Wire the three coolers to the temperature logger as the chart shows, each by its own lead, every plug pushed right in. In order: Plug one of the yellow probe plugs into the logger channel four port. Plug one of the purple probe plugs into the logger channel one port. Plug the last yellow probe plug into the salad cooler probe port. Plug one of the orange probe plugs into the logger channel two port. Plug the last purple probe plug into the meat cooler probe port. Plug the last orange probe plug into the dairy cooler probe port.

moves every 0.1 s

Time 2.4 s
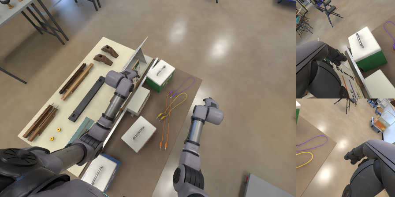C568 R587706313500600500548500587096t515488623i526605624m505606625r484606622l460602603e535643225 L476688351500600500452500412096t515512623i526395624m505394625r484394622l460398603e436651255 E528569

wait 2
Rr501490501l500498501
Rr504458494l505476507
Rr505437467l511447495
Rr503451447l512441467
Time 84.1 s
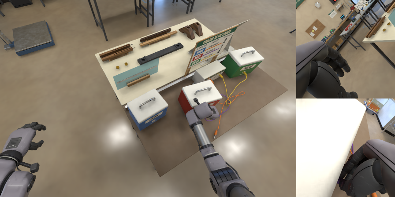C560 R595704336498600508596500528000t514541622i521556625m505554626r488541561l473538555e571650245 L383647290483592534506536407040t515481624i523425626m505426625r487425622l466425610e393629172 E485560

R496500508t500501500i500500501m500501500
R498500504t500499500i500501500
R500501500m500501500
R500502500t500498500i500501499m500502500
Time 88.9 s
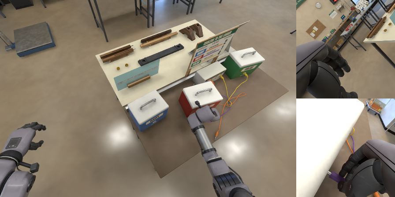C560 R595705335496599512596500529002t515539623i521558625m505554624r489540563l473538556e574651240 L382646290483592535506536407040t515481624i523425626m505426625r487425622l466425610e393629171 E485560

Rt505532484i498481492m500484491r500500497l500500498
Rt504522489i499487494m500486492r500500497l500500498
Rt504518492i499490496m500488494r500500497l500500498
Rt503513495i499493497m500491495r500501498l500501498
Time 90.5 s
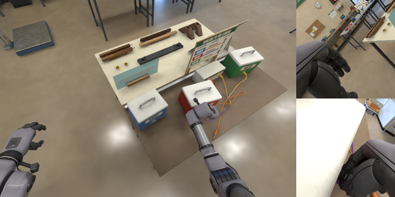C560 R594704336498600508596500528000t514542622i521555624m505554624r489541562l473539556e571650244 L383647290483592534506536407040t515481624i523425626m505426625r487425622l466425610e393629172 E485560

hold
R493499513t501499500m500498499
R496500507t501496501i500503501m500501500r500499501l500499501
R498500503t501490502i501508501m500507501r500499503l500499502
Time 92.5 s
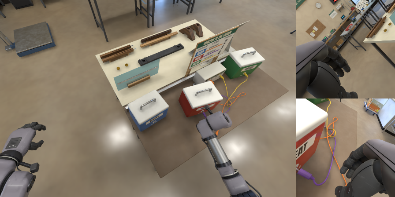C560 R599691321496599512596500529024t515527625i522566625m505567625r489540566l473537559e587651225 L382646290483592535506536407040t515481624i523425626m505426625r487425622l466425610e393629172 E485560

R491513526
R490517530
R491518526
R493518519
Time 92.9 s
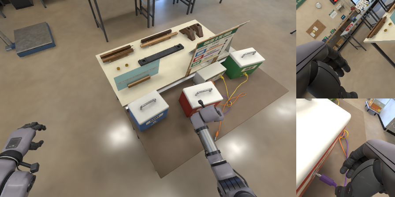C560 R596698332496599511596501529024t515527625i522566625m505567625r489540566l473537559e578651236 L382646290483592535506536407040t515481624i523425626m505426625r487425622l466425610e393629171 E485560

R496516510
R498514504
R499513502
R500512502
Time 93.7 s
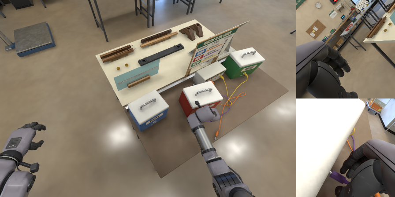C560 R595706335496599512596500529024t515527625i522566625m505566625r489540566l473537559e574651240 L382646290483592535506536407040t515481624i523425626m505426625r487425622l466425610e393629172 E485560

Rt500506500i500496500m500495500
Rm500495500
Rt500506500i500496500m500495500
Rt500505500i500496500m500495500
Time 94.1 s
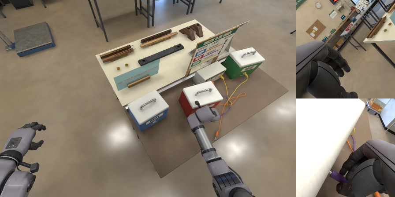C560 R595706335496599512596500529012t515534625i522562625m505560625r489540566l473537559e574651240 L382646290483592535506536407040t515481624i523425626m505426625r487425622l466425610e393629171 E485560

Rt500505500i500496500m500495500
Rt500501500i500501500m500495500
Rt500503499i500499500m500499500
Rt502518493i499491497m500493496r500500499l500500499
Rt504533485i499483494m500486492r500500497l500500497
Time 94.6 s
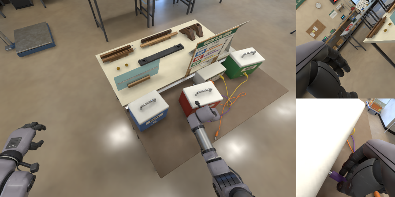C560 R595706335496599512596500529008t515536625i522561625m505557626r489540566l473537559e574651240 L382646290483592535506536407040t515481624i523425626m505426625r487425622l466425610e393629172 E485560

Rt506541477i498478490m500481488
Ri498479491m500481489r500500497l500500497
R500500500r500500497l500500498
Rl500500498
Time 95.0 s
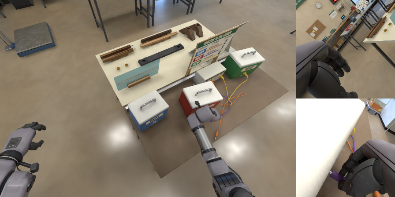C560 R595706335496599512596500529005t515538624i522560625m505557625r489540562l473537555e574651240 L382646290483592535506536407040t515481624i523425626m505426625r487425622l466425610e393629172 E485560

Ri498479491m500480489r500500497l500500498
hold
Rr500501497l500501498
hold
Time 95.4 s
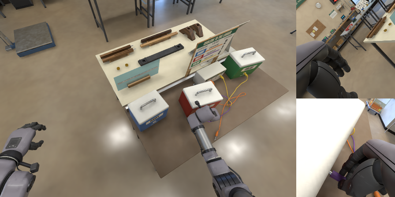C560 R595706335496599512596500529005t515539624i522560625m505557625r489540558l473538553e574651240 L382646290483592535506536407040t515481624i523425626m505426625r487425622l466425610e393629171 E485560

hold
Ri498478491r500501499l500501499
R500500501
R497498505
R494496510t506539478r500502499l500501499
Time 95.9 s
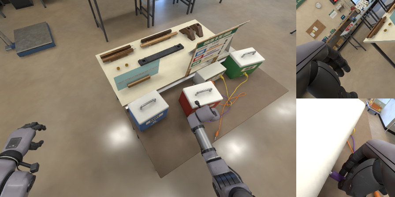C560 R595705335496599511596500529005t514539624i522560626m505557625r488542556l473539552e574651240 L382646290483592535506536407040t515481624i523425626m505426625r487425622l466425610e393629172 E485560

R492495515
R491495518
R492495516
R494497511
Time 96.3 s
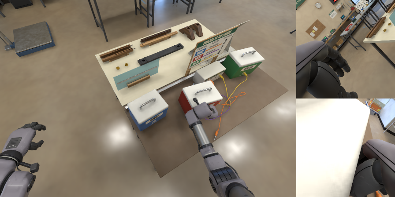C560 R593705338497599510596500529004t512539624i522560626m505557625r488543556l472540551e571650245 L383646290483592534506536407040t515481624i523425626m505426625r487425622l466425610e393629172 E485560

hold
hold
R498498503t508538479
R501500499t506528486i499484493m500486492r500499502l500500502
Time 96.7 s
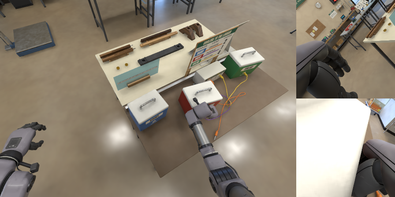C560 R593705338497599511596500529004t513539624i522560626m505557625r488543556l472540551e571650244 L383646290483592535506536407040t515481624i523425626m505426625r487425622l466425610e393629172 E485560

R501500499t503506497i500497498m500499498r500499505l501498505
R501499498t502490501i501505500m500508500r500497507l500499506
R504492491t502488501i501506500m500509500r500499506l500499505
R508483482t501487501i501506500m500508501r500499505l500499504
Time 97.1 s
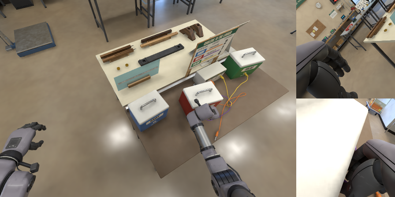C560 R594703336496599512596500529017t515532624i522564625m505564625r489541563l473538557e574651241 L382646290483592535506536407040t515481624i523425626m505426625r487425622l466425610e393629171 E485560

R512476472t500494500i500503500m500503500r500499504
R513472468t500499500r500499502
R509475471i500499500
R504481478
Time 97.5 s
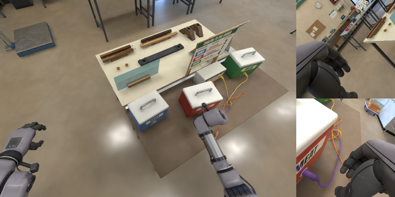C560 R599692324496599512596500530025t515526624i522567625m505567625r489540566l473537559e583651229 L382646290483592535506536407040t515481624i523425626m505426625r487425622l466425610e393629172 E485560

R501490488
hold
hold
hold
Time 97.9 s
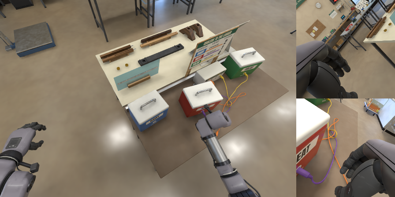C560 R599690321496599512596500529025t515527625i522566625m505567625r489540566l473537559e586651226 L382646290483592535506536407040t515481624i523425626m505426625r487425622l466425610e393629171 E485560

R501501499500495500500
R503502499500490500500
R505504497499485500500
R505504498500483500500
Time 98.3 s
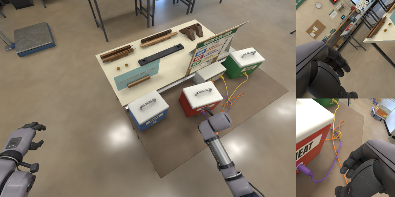C560 R600691320495599511591500542025t515527625i522566625m505567625r489540566l473537559e590649223 L382646290483592535506536407040t515481624i523425626m505426625r487425622l466425610e393629171 E485560

R505504498500482500500
R505504497500481500500
R506503497500481500500
R506504497500482501500
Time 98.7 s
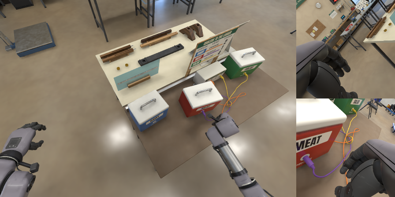C560 R602693319492599508575500566025t515527625i522566625m505567625r489540566l473537559e601645217 L382646290483592535506536407040t515481624i523425626m505426625r487425622l466425610e393629171 E485560

R505504498500482501500
R505503498500482500500
R505503498500482500500
R505504498500482500500
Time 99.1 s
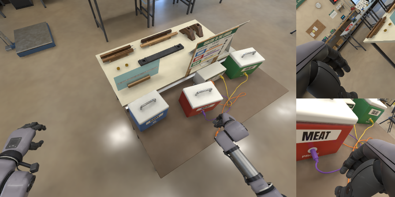C560 R604694318490599505554501584025t515527625i522566625m505567625r489540566l473537559e611638214 L382646290483592535506536407040t515481624i523425626m505426625r487425622l466425610e393629171 E485560

R506504497499482500500
R506504497499481500500
R505503498500482500500
R505504498500482501500
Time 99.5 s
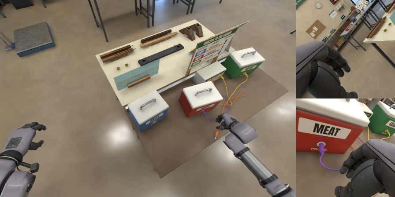C560 R606696317490599502529501596025t515527625i522566625m505567625r489540566l473537559e620630214 L382646290483592535506536407040t515481624i523425626m505426625r487425622l466425610e393629171 E485560

R505504498500482501500
R505504498500482500500
R504504498500481500500
R505505498500482500500
